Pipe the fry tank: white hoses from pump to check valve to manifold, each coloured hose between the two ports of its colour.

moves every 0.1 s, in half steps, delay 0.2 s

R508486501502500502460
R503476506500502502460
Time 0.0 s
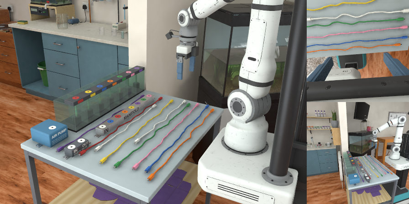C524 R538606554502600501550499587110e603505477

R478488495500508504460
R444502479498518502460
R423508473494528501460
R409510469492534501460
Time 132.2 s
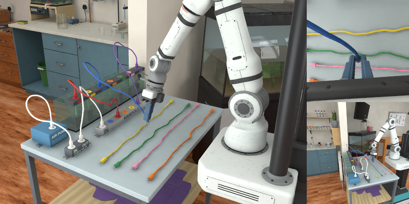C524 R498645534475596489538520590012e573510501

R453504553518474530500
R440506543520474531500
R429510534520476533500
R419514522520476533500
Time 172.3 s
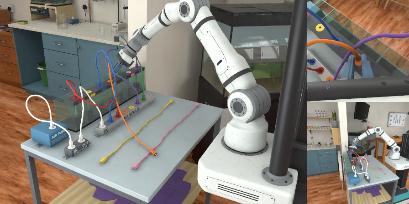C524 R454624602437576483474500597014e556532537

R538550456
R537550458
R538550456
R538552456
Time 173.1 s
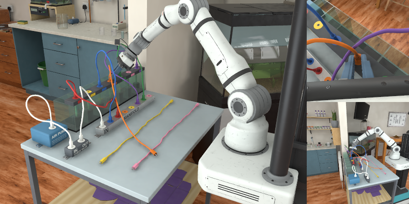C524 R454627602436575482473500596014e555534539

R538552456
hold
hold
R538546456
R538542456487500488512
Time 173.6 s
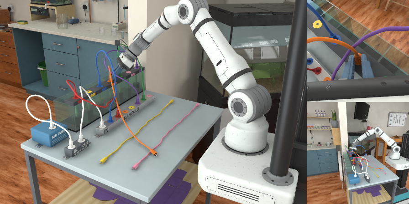C524 R454628602436575482473500596014e555535539

hold
R538540456
R538540456489500491500
hold
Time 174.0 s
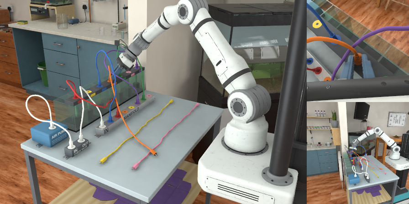C524 R454628602437576482473501596025e555534539

hold
hold
hold
hold
R553516462487500490496
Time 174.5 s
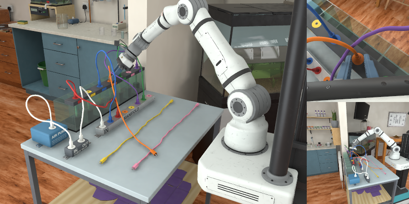C524 R454628602437576482474501596026e555534539

R570496468487502488500
R592474475486510480500
R604468474483518472500
R607468469482522466500
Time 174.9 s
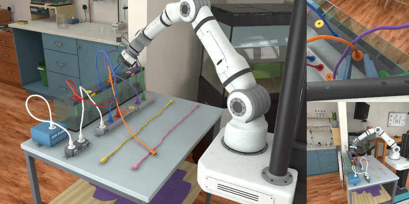C524 R460621604439578483476502597022e559530536

R606478458482524464500
R601492444482524462500
R596506425480524461500
R590520406480522463500
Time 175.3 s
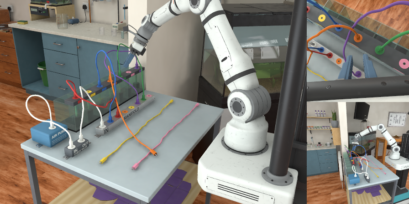C524 R475611603454588488495511599022e567522529

R587532394482522464500
R586540386482522464500
R583546379482522466500
R579550379482520466500
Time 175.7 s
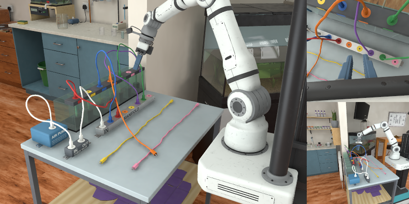C524 R488613589472595487514517597022e571516519

R577550378482520466500
R577550382482520466500
R575550382482520466500
R571550382482518466500
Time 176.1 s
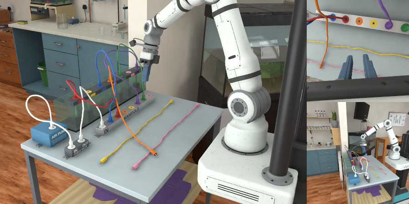C524 R499622568490598481532521592022e574512511

R563552381482518466500
R555554380482520464500
R545556380482520464500
R533558381484518464500
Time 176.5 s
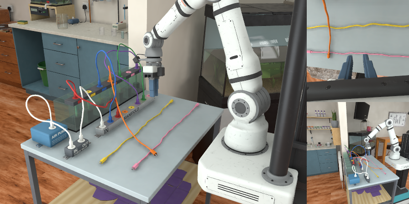C524 R508631547508596472549520585022e572512507

R523560380484518464500
R512560381482518464500
R506558386482518464500
R501554393482518462500
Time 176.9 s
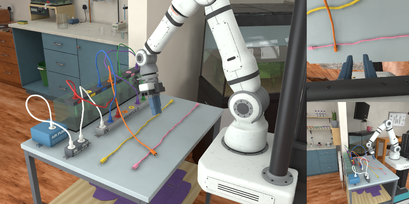C524 R510642526525589462564515576022e561516507

R502550402484518462500
R506546416484518464500
R512538431486516468500
R518532448489512474500
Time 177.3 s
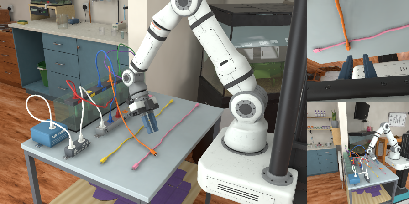C524 R506652509539577450575505566022e545525508

R521528458492508483500
R524518471
R524508481495502493500
hold
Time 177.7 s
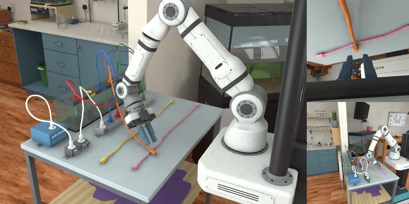C524 R505657502544571445579500562022e537531509

hold
hold
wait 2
R524502487
hold
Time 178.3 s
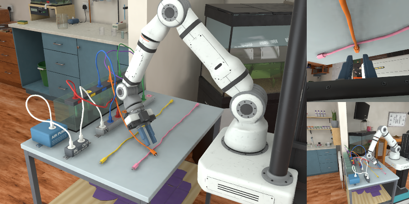C524 R505657502544570444579500562022e537531509

R524502487
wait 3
R531512480
R536522472498502496500
R536524468
R534520472
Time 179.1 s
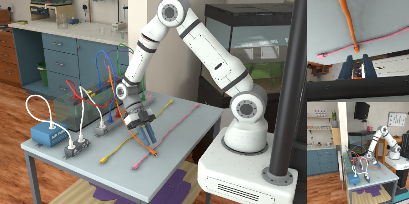C524 R506658502544570444579500561022e536532509

R529516479
R528512485
R529506491
R533504496
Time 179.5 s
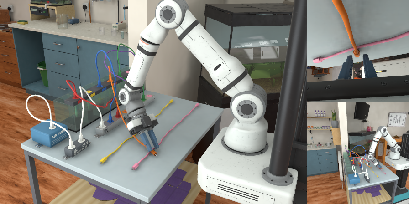C524 R508662499543571444579500561022e535533509

R529506495
R525510491
R520512486
R520510486
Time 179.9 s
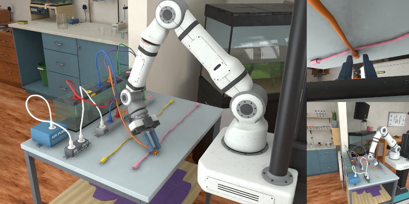C524 R509663501543570444579500561022e535533510

R520506486
hold
R520502486498500496478
hold
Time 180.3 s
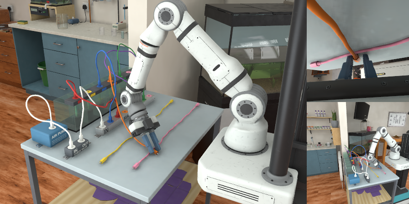C524 R509664500543571444579500561022e534534510

hold
hold
hold
hold
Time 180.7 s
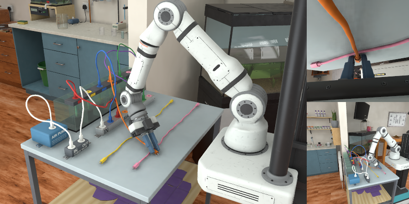C524 R509665500543571444579500561014e534534510

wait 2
R522482489504500500500
R521464492509502505500
R520450498519502512500
R520450502526502515500
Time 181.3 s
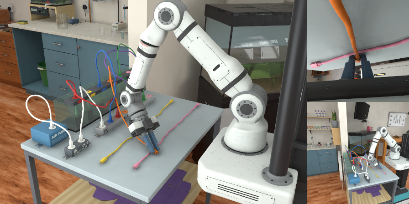C524 R509662501542573446579500561013e538530508

R517448508530502518500
R515448512530502518500
R512452520530502520500
R508460521532502520500
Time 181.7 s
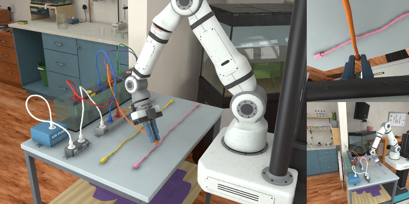C524 R509652504530587461580499559013e555517500

R503470525532502520500
R497478528532502520500
R492484533532502520500
R488486535534502520500
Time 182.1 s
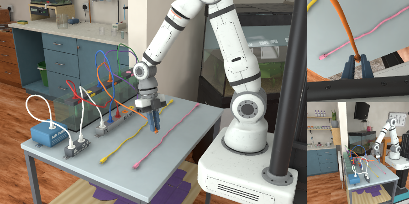C524 R508644510515597481582499558013e569510493

R485486539534504520500
R481482542534504522500
R478480550534504522500
R471476555534502522500
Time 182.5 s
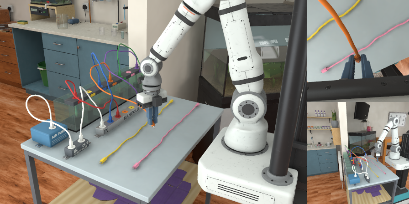C524 R504641518500600503583498556013e577508490

R464480568534502520500
R456484579534504520500
R451494589532504518500
R448502596530504518500
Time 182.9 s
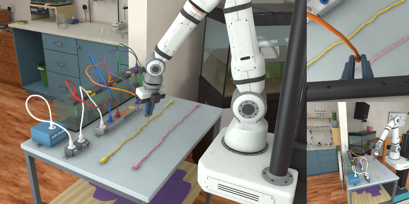C524 R498637531486596525584499554013e578508490

R448514600528506517500
R449520603526506517500
R452528601526504515500
R454532597524504515500
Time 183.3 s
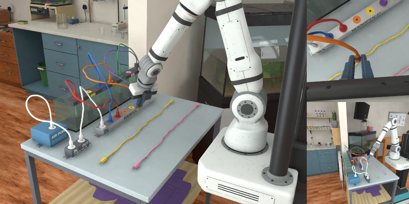C524 R486638551476587542586499551013e567511497

R462542584521504513500
R471548571515504510500
R484550546509504507500
R497544526
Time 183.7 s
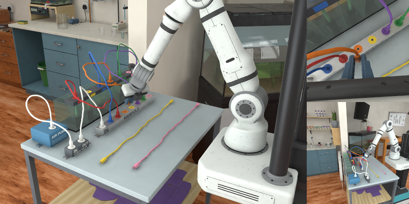C524 R476644569469578554586499551013e554519506

R507530507
R512516499
hold
hold
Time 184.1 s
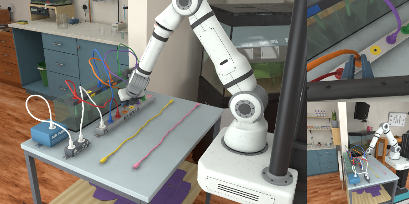C524 R473651575469576556586498550013e549523510

hold
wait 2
R515512494
R515516492501502506500
R517520492
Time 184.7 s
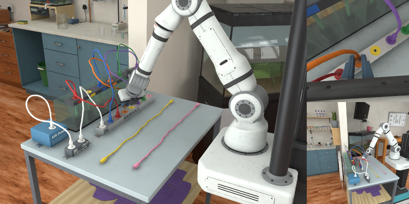C524 R473651575468576556586498551013e549523510

R517520492
R515520494
R515520494
R515518494
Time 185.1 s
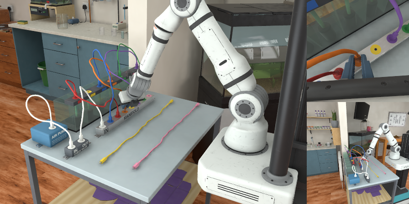C524 R473653575467575557586499551013e548524511

R515518494
R517520494
R517522494
R517524494498504502500
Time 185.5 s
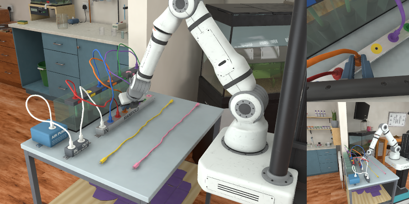C524 R473654575467575557586499551013e546525511

R517526494
R517530494
R517530494
R519532494
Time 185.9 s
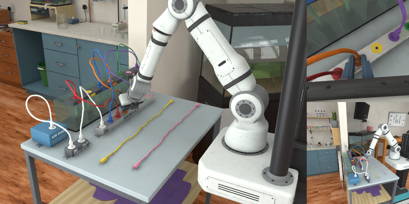C524 R473655575466574558586500551013e545526512

hold
R517512494498504500500
hold
hold
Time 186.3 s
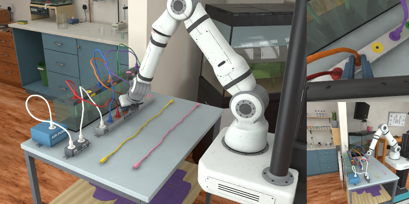C524 R473656575466574558586500551013e545526512

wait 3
R517512494496504502500
R517512492496504502513
hold
hold
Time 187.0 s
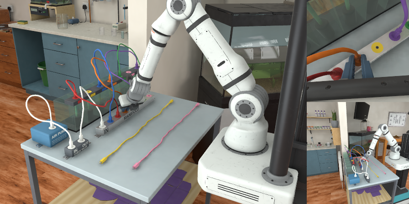C524 R473656575467575557586500550013e545526512

hold
hold
hold
R525492477
R533476458496504502500
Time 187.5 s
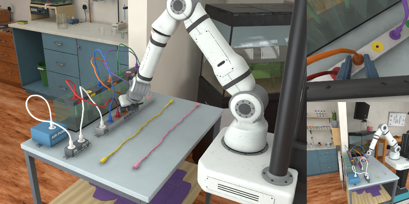C524 R473657575467575557586500550026e545526512

R543464429488508501500
R547464409480514502500
R545468393476516501500
R546472387472518501500
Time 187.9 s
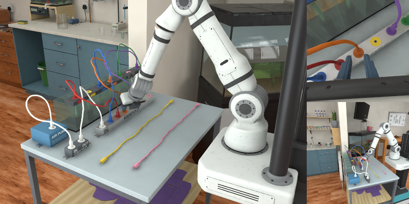C524 R477650566469578554587501549026e554518504

R544478386470518500500
R542478388470518500500
R535478391472516501500
R527480392472516501500
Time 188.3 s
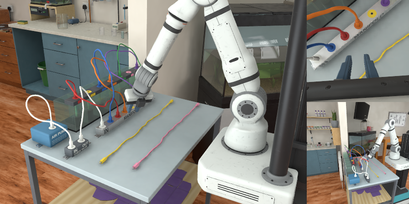C524 R485644544475588541592508540026e566511494

R520484400470518498500
R513490409468520498500
R505494422464522498500
R502498434464520498500
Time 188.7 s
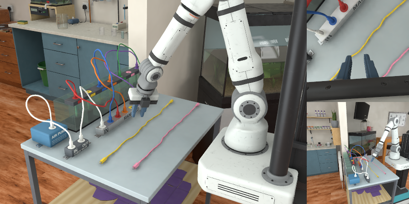C524 R490639525479595524595514529026e575508488

R497500445464518498500
R495504455464518496500
R492504465464518496500
R494502469464520498500
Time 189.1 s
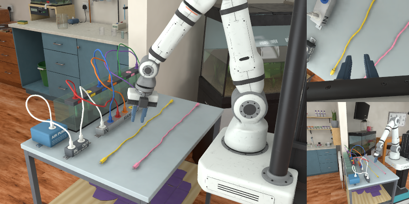C524 R490639513482598503598518512026e574508489

R496500469464520498500
R496498469462518497500
R494502469462518497500
R489506471462518499500
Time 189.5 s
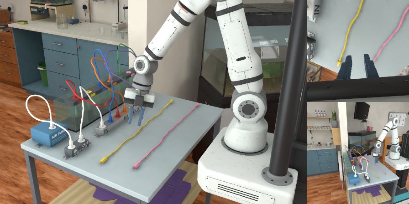C524 R487639508482597482598517494026e571510492

R484512466464518500500
R479518461464518500500
R471528456464518500500
R463538453462518499500
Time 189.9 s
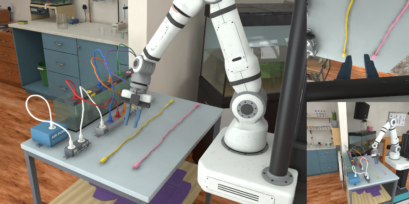C524 R483640504478589461597514478026e563513497

R460546451462518499500
R458548451462518499500
R462548451466518500500
R469546454470516498500
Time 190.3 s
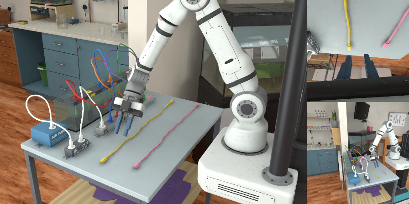C524 R473647497472577443593507463026e548521503

R481544459478510499500
R492538467486506498500
R503524476
R512512483
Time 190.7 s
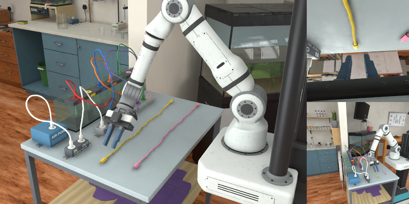C524 R464656490466566433589501455026e537530506

hold
hold
R514518482
R511528475
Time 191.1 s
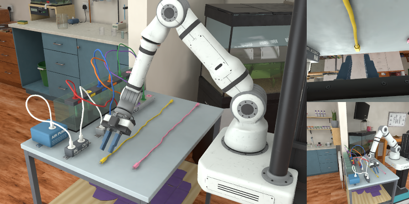C524 R463657489465565433589500454026e536531506

R509536473
R509534475
R511528475
R511522477
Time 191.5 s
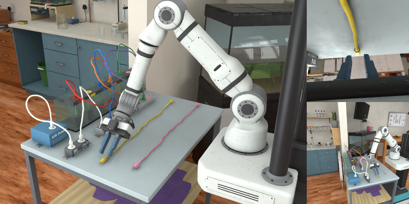C524 R461661487465565433589500454026e532534506

R512516483
R516510488
hold
R518506488498500498474
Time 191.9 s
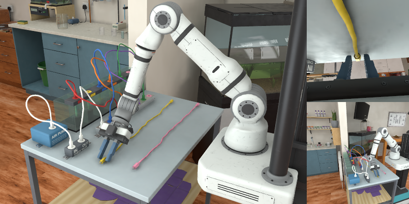C524 R460665485465565433589500454026e530536505

R518506488
hold
hold
hold
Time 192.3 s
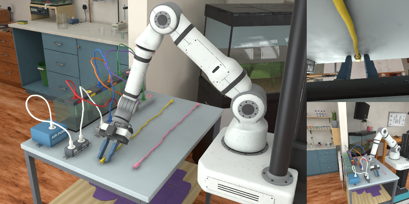C524 R460665485465565433589500454018e530536505

hold
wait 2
R521482490505500495500
R527456495513498492500
R536428502524498489500
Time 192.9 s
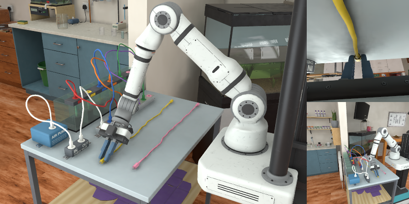C524 R461664485465566433589500454014e531535505

R543416509530496485500
R546406516532496484500
R545402524532496484500
R542404533532496484500
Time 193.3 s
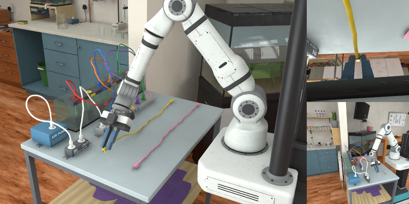C524 R464648489471579446590503456014e549519497

R535408543530496484500
R524410555532496482500
R510414566534496482500
R499424574535496480500
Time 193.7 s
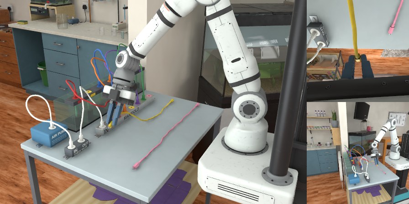C524 R468627498478591464591506459014e567511491

R489434577535496480500
R476446580537496480500
R470460579537494480500
R465478576537494478500
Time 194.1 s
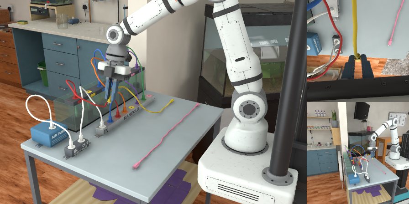C524 R463611515489598487593506463014e566511492

R463492576535496476500
R467510573535496474500
R477524572536494472500
R496540570536494472500
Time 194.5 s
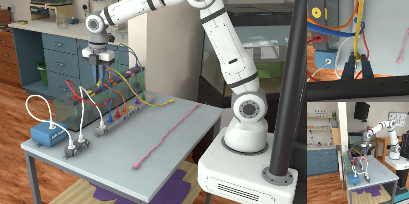C524 R449604533499599512594505467014e550519495

R514552570536494470500
R536564567536492468500
R553574563534492466500
R565580548532494466500
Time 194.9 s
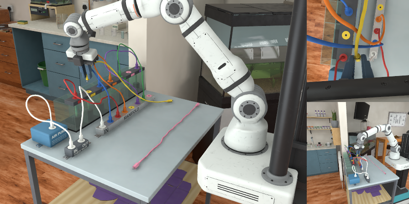C524 R436608552508592538596503471014e533531499

R571582533528494467500
R575578511520496470500
R579572495509496473500
R580556486503498476500
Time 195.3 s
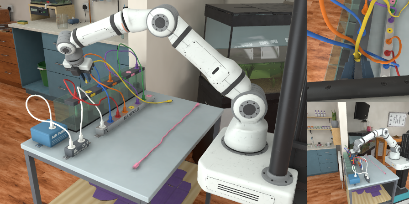C524 R433618565515580559597501475014e525540501

hold
hold
hold
hold
